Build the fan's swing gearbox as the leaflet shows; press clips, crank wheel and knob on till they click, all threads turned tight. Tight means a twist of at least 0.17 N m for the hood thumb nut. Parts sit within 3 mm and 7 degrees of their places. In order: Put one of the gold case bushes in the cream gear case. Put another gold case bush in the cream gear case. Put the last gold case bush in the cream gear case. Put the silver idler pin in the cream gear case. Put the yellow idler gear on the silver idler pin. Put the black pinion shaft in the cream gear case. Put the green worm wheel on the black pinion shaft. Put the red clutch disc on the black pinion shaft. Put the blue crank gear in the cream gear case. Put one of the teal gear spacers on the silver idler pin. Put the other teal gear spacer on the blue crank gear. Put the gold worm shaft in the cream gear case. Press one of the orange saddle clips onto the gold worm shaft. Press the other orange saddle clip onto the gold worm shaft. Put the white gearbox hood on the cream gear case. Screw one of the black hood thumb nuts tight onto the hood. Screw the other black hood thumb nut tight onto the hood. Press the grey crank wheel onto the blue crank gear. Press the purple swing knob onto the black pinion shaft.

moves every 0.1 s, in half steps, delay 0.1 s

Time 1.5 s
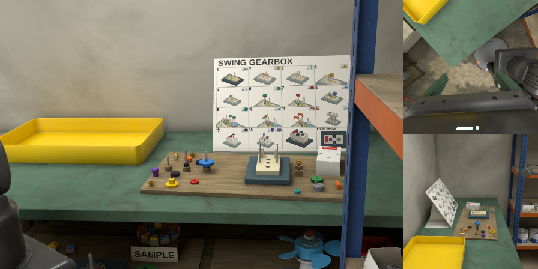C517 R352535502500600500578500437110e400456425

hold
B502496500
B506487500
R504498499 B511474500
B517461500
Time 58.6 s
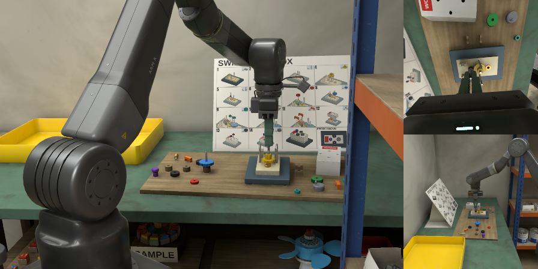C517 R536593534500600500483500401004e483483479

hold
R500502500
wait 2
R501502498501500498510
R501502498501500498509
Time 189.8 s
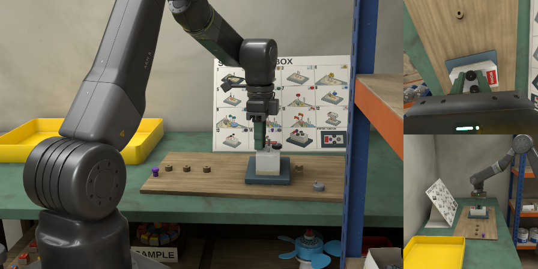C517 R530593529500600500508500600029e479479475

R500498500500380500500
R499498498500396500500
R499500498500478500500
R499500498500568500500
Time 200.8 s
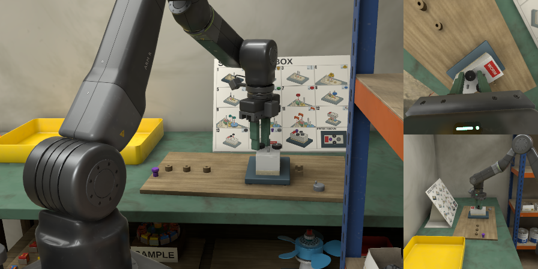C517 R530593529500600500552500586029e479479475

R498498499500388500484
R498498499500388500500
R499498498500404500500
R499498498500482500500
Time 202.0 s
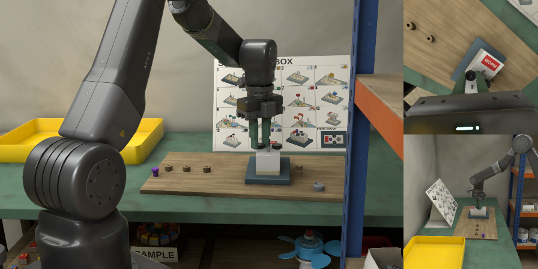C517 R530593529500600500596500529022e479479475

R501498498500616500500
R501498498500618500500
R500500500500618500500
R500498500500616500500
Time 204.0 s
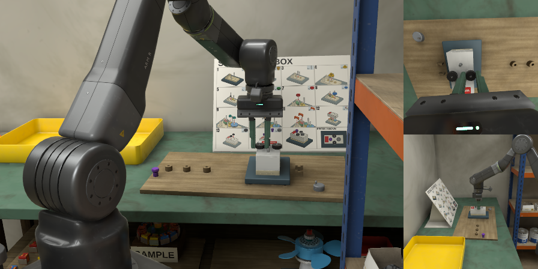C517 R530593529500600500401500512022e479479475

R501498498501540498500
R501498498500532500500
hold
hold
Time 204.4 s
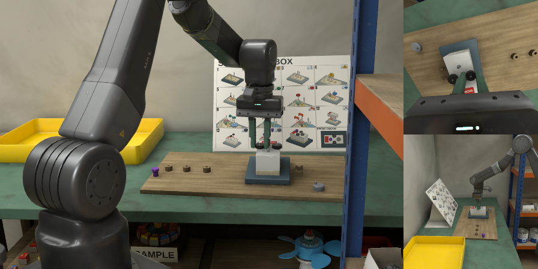C517 R530593529500600499405500531022e479479475

R501498498502502501510
R501498498502502501508
hold
R499500498500500500500
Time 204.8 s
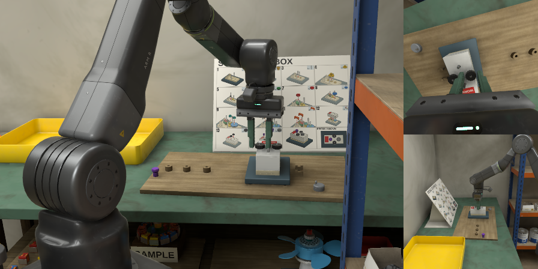C517 R530593529499600500405499532032e479479475

R499496498
R501476496500496500500
R504458493501492498500
R516464482501480498500
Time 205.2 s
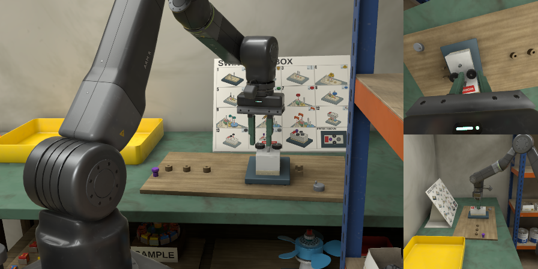C517 R530589529500600500404500529030e478477473

R528482471500466500500
R538502464499456502500
R541514460500450500500
R544518459500448500500
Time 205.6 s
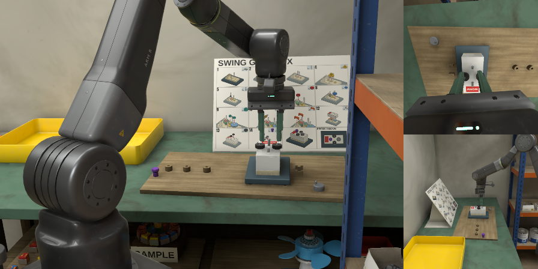C517 R538588522500600500400500499030e482477470

R543518457500448500506
R544518459500448500500
R544518459500446500500
R544518459501446498500
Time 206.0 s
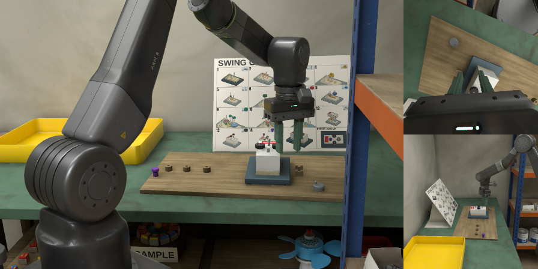C517 R548592513499600500408499460036e488479468

R542518459501448498500
R542518459500448500500
R541518460500450500500
R535520467500458500500
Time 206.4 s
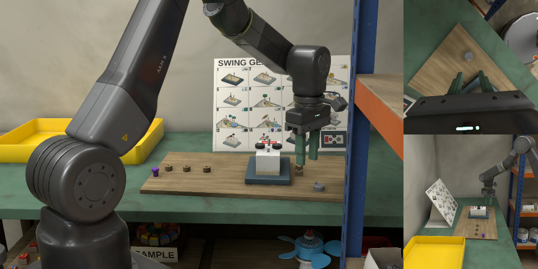C517 R557597504499600500430500429036e495481466

R527522475501466498500
R514524483499480498500
R504522493
R498514499500498500500
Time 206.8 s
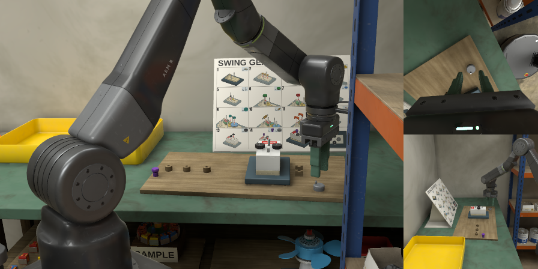C517 R561602501500600500442500418036e499484466

hold
hold
hold
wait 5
R498518499
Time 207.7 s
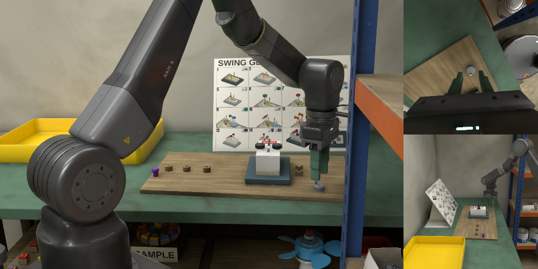C517 R561603501500600500443500418036e499484467

R498534499500498500500
R498538499
R498526499
R498514499
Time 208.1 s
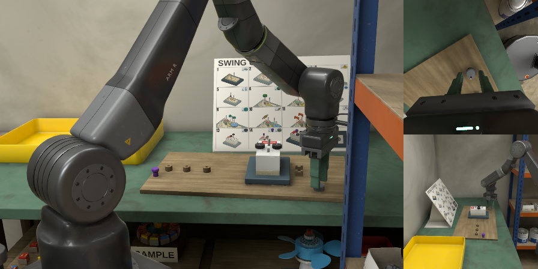C517 R561609501500600500444500417036e501487469

hold
hold
R498498499500500500464
hold
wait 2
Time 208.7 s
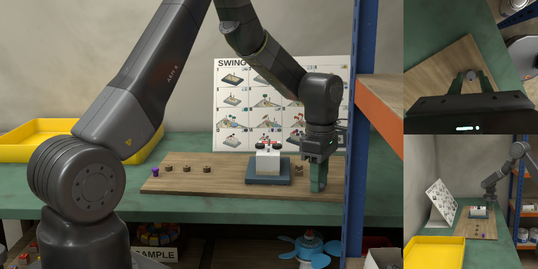C517 R561610501500600500444500417036e502488469

hold
hold
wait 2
R498472499500498500500
R495448503500490500500
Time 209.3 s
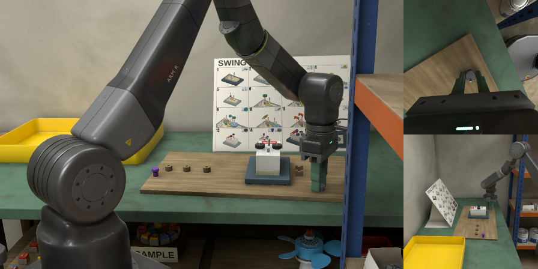C517 R561610501500600500444500417024e501487469

R484444510500470500500
R474454517500452500500
R468464522500438500500
R465472525500430500500
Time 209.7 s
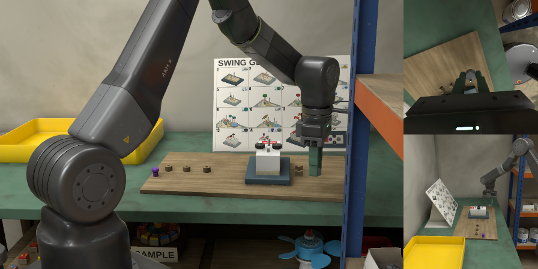C517 R557599504500600500467500406024e495481467

R465476525500426500500
R465474525500426500500
R463474524500428500500
R463476524500428500500
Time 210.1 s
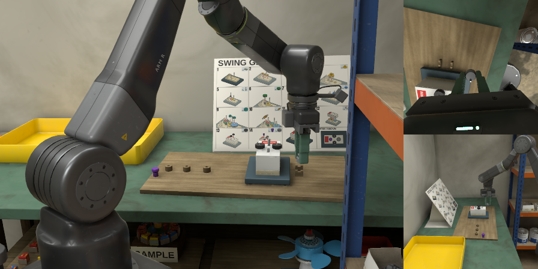C517 R550594509500600500521500402024e489478467

R465476525500428500500
R465476525499428502500
R465474525499426502500
R465476525502428501500
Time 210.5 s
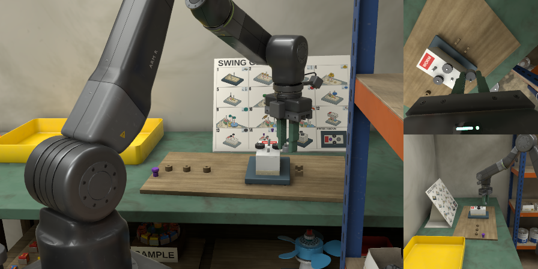C517 R543589515500600499569500427024e484476467

R466476523502432501500
R468480522500436500500
R476488518500448500500
R481500513500460500500
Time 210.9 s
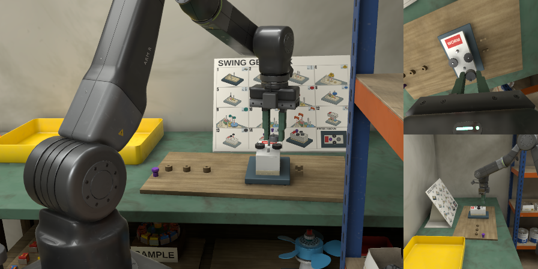C517 R536585520500600500595500469024e479474468

R489512507500476500500
R496520501
R498516499
R499506498
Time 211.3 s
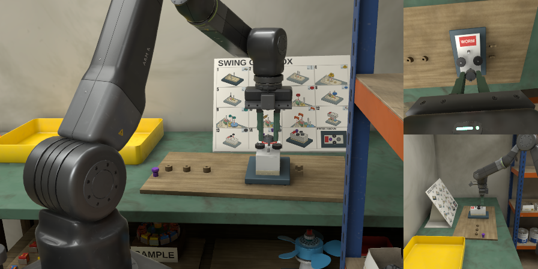C517 R534587522500600500599500483024e480476469

hold
hold
hold
hold
R497510497
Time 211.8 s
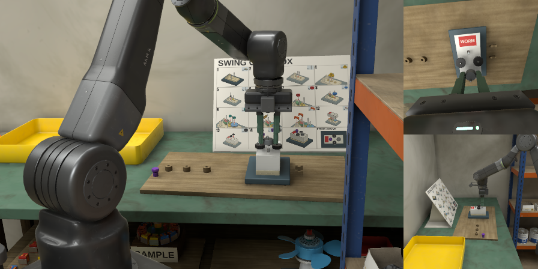C517 R534588522500600500599500483024e480476469

R497520497502498499500
R498524499
R499518498500500500500
R499510498
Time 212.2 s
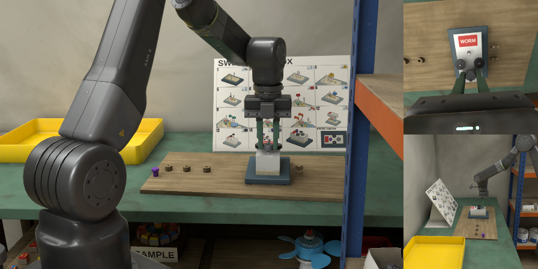C517 R534593522500600500599500484024e481477471

hold
hold
R498510499
R498516499
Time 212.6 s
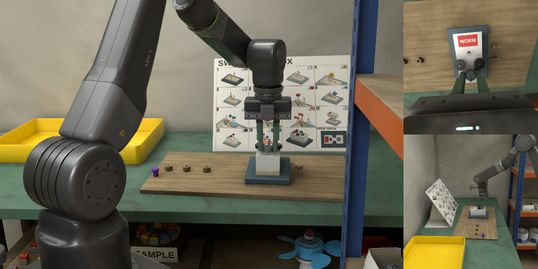C517 R534593522500600500599500484024e481477471

R499524498
R499528498
R499530498
hold
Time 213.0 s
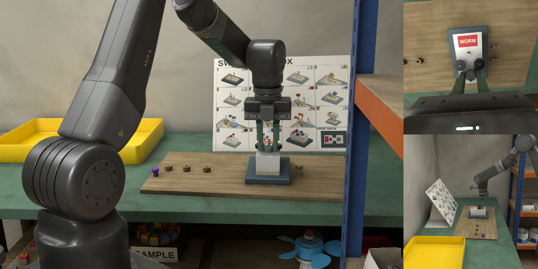C517 R534593522501600501599499484025e481477472

hold
hold
R497510497
R497496497
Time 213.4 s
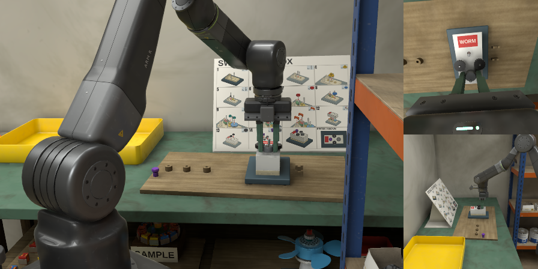C517 R534593522501600501599500484024e481477471

R499488498
R499482498
R499484498
hold
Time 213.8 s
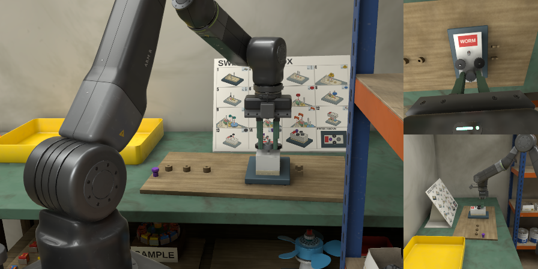C517 R534591522500600500599500483024e480476470

hold
hold
R499484498
R498470499
R498462499
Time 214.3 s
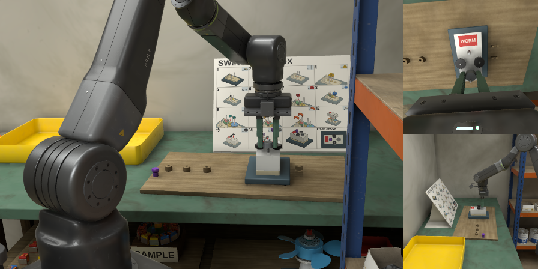C517 R534589522500600500599500483024e479475469

R500464500
R499470498
R499480498
R499490498
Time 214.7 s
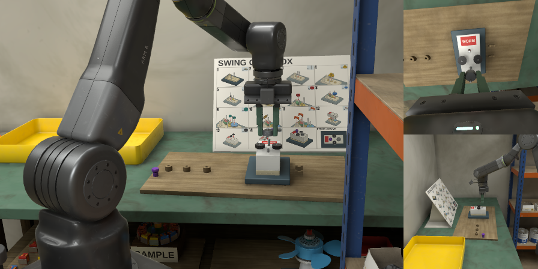C517 R534582522500600500599500483024e478473467

hold
R501498498
hold
R498498499
hold
